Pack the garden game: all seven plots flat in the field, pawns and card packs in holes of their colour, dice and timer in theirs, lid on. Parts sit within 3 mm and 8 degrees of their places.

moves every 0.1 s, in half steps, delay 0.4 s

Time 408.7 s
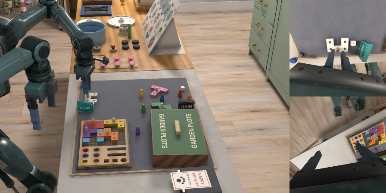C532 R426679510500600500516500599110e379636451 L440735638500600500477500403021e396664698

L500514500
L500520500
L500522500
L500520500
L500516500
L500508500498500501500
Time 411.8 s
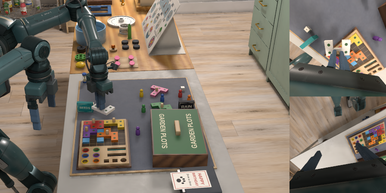C532 R426679510500600499516501599110e379636451 L460726588500600499572500430011e436652654

L533534418499462498500
L521540452501478498500
L508540486
L503526503
hold
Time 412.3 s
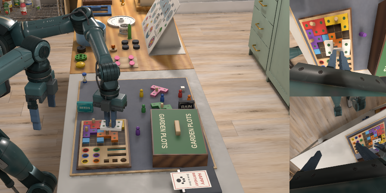C532 R426679510500600499516500599110e379636451 L469728564500600499596500472011e441655631

hold
hold
hold
hold
L499500502
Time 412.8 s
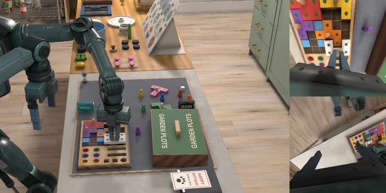C532 R426679510500600500516500599110e379636451 L472736557500600500598500481011e442660623

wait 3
L498502499498500501500
L498506499
L500510500
L500510500
L500512500
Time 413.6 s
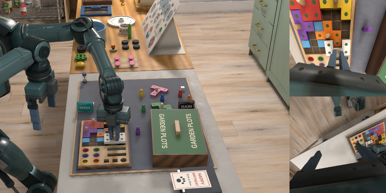C532 R426679510500600500516500599110e379636451 L472736558500600499598500481011e442660624

L500512500
hold
hold
hold
L500500500498502499514
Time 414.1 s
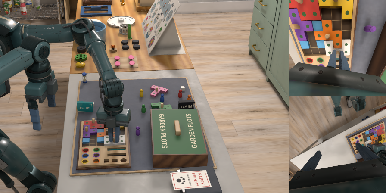C532 R426679510500600500516500599110e379636451 L472739558500600499598500481011e442662624

hold
L500500500500500500500
hold
L500490500500502500500
L499472502500506500500
L492456520500526500500
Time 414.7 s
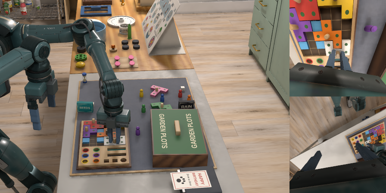C532 R426679510500600500516500599110e379636451 L472739558500600498598499480020e442662624

L479452554500558500500
L471462577500584500500
L466476584500598500500
L467490582502604499500e483490583
L470498579502606499500e479492577
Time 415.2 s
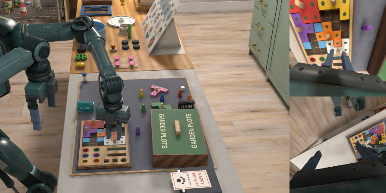C532 R426679510500600500516500599110e379636451 L471732561500600498594499467025e442657631

L471500575500606500500
L472502571500606500500
L474500572500606500500
L472500571502604501500
L472502573502606501500e461500568
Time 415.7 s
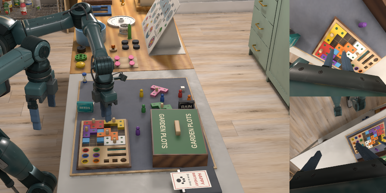C532 R426679510500600500516500599110e379636451 L462728583501600499530499404025e436655654

L472502573500604500500
L470502579500604500500
L467504588502606499500
L465514588501596498500
L469532576500576500500
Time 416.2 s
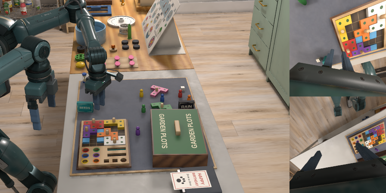C532 R426679510500600500516500599110e379636451 L455728600500600499444499417025e429656669

L480546552501550502500
L493548525502522501500
L499534504e506500495
L501514498500500500500e506496495
hold
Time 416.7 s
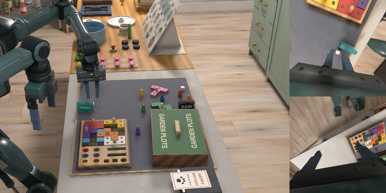C532 R426679510500600500516500599110e379636451 L446733623501600499400501494025e410663689

hold
hold
hold
L498508499502500501500
L498514501502498501500
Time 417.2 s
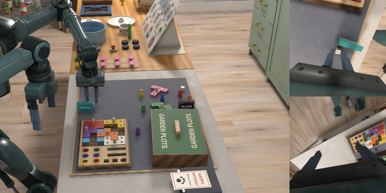C532 R426679510500600500516500599110e379636451 L446739625501600499400501499025e411663689

L498516501
L500514500
L500510500
L500504500
hold
hold
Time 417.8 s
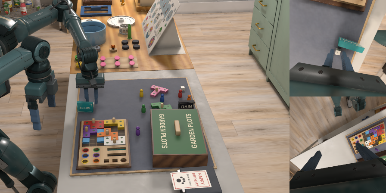C532 R426679510500600500516500599110e379636451 L445741625500600500400500498025e411664689

L500500500500500500485
hold
hold
hold
hold
L500500500500500500494
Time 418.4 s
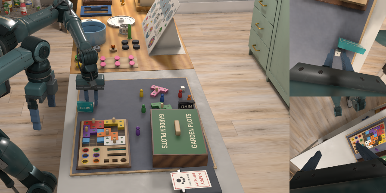C532 R426679510500600500516500599110e379636451 L445742625501600500400501498020e412664688

L500490500
L500472500
L503450490
L507430475
L516430448
L524452421
L529476404500498500500e575472418
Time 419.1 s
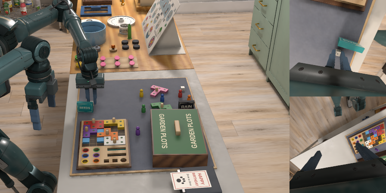C532 R426679510500600500516500599110e379636451 L445740625501600500400501498015e411664689

L532490395500498500500e573476409
L532496395500498500500e566488405
L532500395e556492404
L531502397498498499500
L531500397498498499500
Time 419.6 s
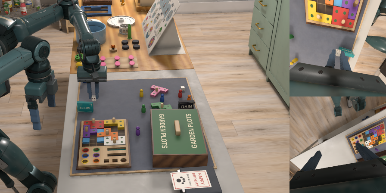C532 R426679510500600499516500599110e379635451 L451725606500600500400500497015e426656672

L532500395
L531500397500498500500
L531500397
L531502397499498498500
L534504395499498498500
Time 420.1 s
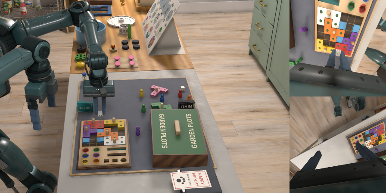C532 R426679510500600499516500599110e379636451 L459725581500600500400500496015e438655651

L534506395
L531520405
L527538416498498499500
L520548439
L510546474
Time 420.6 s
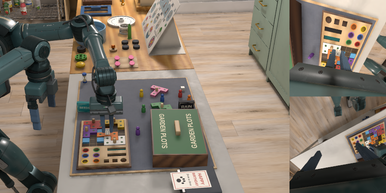C532 R426679510500600499516500599110e379636451 L468726549499600500400499494015e442660615

L506534495501500498500
L504516501
L502504501
hold
hold
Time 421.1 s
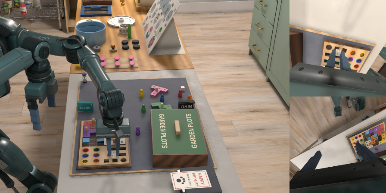C532 R426679510500600500516500599110e379636451 L473735533499600499400499493015e438669599

L501504502
L501508504501500498500
L501512504
L501512502
L500512500
